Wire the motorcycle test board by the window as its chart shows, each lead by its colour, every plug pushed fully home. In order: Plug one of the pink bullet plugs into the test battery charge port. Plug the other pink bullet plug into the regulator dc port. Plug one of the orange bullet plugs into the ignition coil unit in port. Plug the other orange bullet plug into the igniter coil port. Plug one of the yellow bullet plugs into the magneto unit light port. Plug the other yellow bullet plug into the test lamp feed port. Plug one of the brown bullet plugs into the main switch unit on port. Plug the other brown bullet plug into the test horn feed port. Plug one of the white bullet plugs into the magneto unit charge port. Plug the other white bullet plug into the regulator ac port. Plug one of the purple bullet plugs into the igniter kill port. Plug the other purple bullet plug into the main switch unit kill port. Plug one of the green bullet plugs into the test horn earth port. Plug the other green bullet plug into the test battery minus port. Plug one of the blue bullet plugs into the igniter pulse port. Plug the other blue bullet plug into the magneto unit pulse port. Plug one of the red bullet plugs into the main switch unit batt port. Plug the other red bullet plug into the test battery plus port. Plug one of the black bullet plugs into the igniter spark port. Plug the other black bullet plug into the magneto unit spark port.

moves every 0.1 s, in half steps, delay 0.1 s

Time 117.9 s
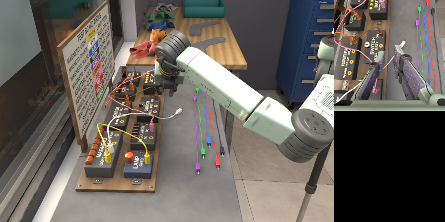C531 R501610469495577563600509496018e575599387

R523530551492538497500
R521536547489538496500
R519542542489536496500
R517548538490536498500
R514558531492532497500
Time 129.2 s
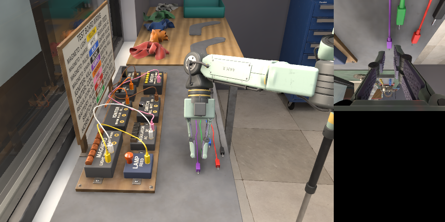C531 R522634416497584446600500494018e586568386

R501528502
R501524502
R500518500
R500514500
R500508500
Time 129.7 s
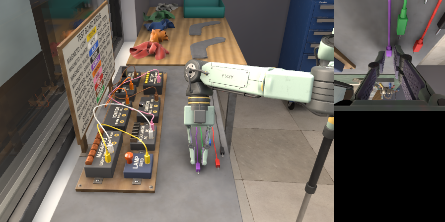C531 R522640416497584445600500494018e585570385

hold
R500502500500500500482
hold
hold
hold
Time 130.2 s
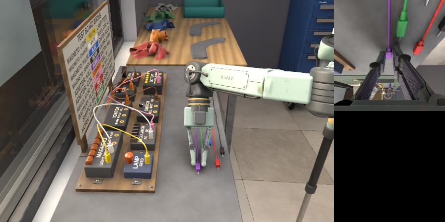C531 R523641416497584445600500494012e585570385

hold
hold
hold
hold
hold
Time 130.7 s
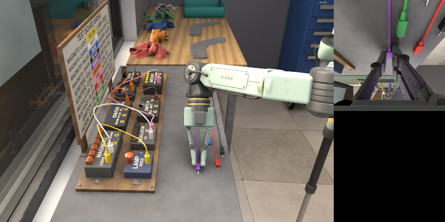C531 R523641416497584445600500494011e585570385

hold
R498478501503498501500
R498454501505496502500
R498426505514492507500
R496412511523488512500
R490410517528484514500
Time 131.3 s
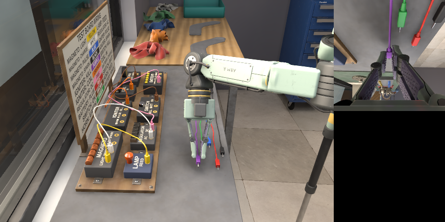C531 R522632417496586450600503497011e588567385

R486416524531482515500e522498490
R481424531531480515500e511500495
R478428538531480515500
R474436545531482515500
R468444547532484517500
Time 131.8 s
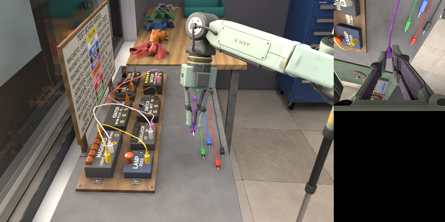C531 R518609424490596474598515517011e593564383

R464450551532482517500
R461458555532482517500
R456466559532482517500
R452474559532482517500
R452482559532482517500
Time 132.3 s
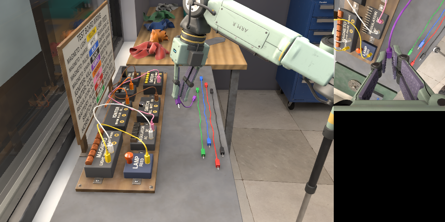C531 R508597438478597500590521537011e589565385

R450490560532482517500
R447498559532482517500
R445504558532482517500
R444512556532482517500
R446518555532484517500
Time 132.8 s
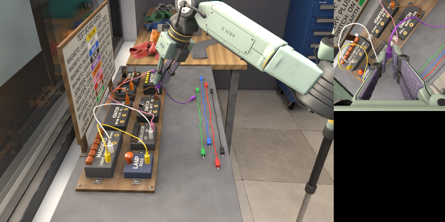C531 R493594456461589524578519560011e581573387

R445526553532482518500
R444534551532482518500
R447542548532482517500
R450550544532482517500
R453560541532482518500
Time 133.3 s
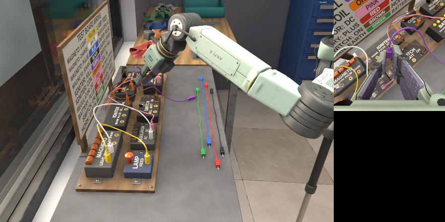C531 R479601468445574538566511575011e577584387

R457568537530482517500
R465576529524486515500e495590504
R475578522517490510500
R486566513510494507500
R495544504503498503500
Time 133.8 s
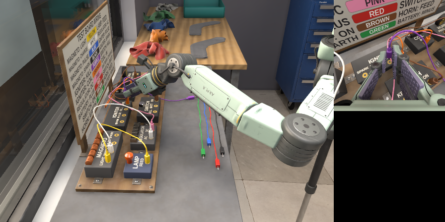C531 R468619477431556545554499584011e575605388

R500520500
hold
hold
hold
R500504500
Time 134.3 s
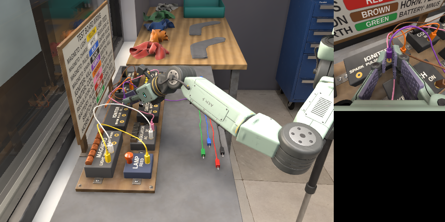C531 R468625478430555545553498585011e575609388

R501508502
R504508509
R507502516
R508500523
R510500522
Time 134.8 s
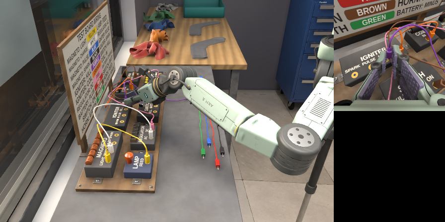C531 R469626480430555545553498585011e575610389

R510500517
R507500510
R498496495
R490494478
R487494471
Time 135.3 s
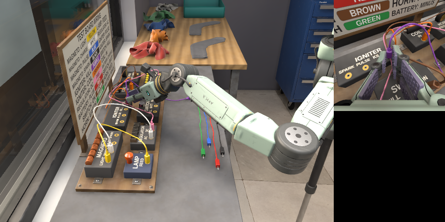C531 R470626482430555545553498585011e574611390

R489494474
R493496485
hold
hold
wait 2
R501506502501500502500
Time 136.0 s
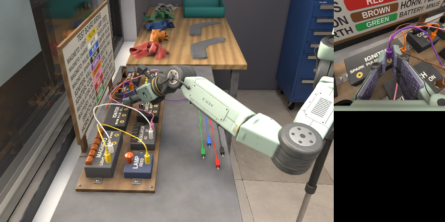C531 R468625477430555545553498585011e575610388

R501512502
R500514500
R499514498
R498518501497500499500
R498524501
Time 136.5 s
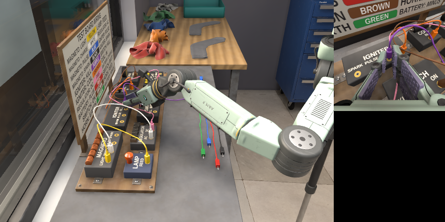C531 R468627478429554546553498585011e576612388

R498530501498498495500
R498534501
R498532501
hold
hold
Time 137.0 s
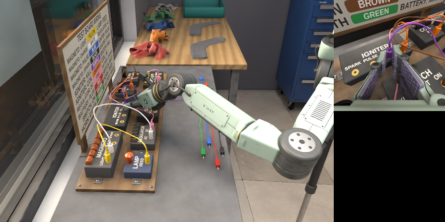C531 R468630478429553545553499585011e576614389

R498514501498500496500
R500508500499500498510
R500504500499500498507
hold
R500494500
hold
